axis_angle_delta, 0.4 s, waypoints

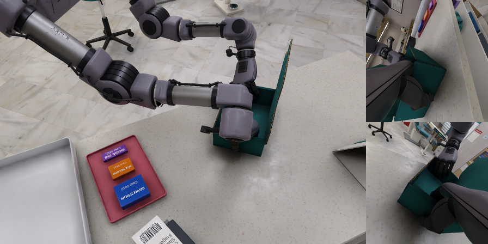R 608 -144 783, 6 -5 -100, 4 100 -5, 19, tips 16 33 123, 22 66 125, 5 68 125, -13 67 121, -32 65 109. L 610 69 780, 47 -16 -87, 23 97 -6, 3, tips 15 -34 124, 21 -53 125, 5 -51 125, -11 -49 122, -28 -49 108. Base. Camera 650 -668 1487, -25 61 -75, 95 31 -6

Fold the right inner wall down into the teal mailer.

right position: -0.2 -0.2 -0.5; rotation: 0.70 -0.71 0.09 0.6; gripper: 0.0; thumb: 0.0 1.2 -0.3; index: -0.1 -1.0 -0.2; middle: 0.0 -0.5 -0.1; ring: 0.0 -0.1 -0.1; little: 0.0 -0.2 0.0
left position: -0.1 0.1 -0.3; rotation: -0.95 0.28 0.12 0.3; gripper: 0.0; thumb: 0.2 -3.0 -1.3; index: -0.1 1.1 -0.5; middle: 0.0 1.1 -0.7; ring: 0.1 0.6 -0.3; little: 0.0 0.2 -0.1
base: 0.0 0.0 0.0
